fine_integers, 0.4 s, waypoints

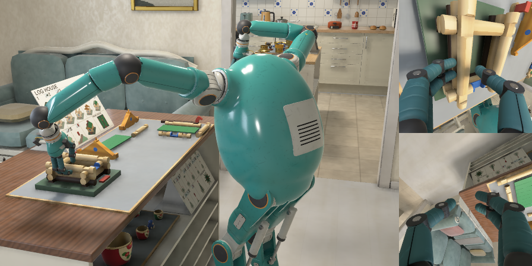R 413 -317 266, 22 -10 -97, -9 99 -12, 32, tips 0 -25 145, 12 24 147, -12 24 147. L 279 664 94, 28 -44 -86, 45 -73 52, 31, tips 0 25 145, 12 -23 146, -12 -23 146. Base. Camera -1111 1311 669, 71 -64 -30, -67 -74 -1
41266,-31672,26596,-1453,29178,-1609,3211,0,-2509,14539,1152,2412,14682,-1152,2412,14682,27869,66443,9370,25167,7098,2084,3065,0,2456,14523,1151,-2310,14638,-1151,-2328,14636,0,0,0

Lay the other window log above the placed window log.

42178,-22360,22187,-3222,29711,-1363,3203,0,-2503,14542,1152,2403,14687,-1152,2403,14687,27670,66731,10003,25156,7098,2086,3167,0,2447,14534,1151,-2354,14650,-1151,-2346,14656,0,-3,0
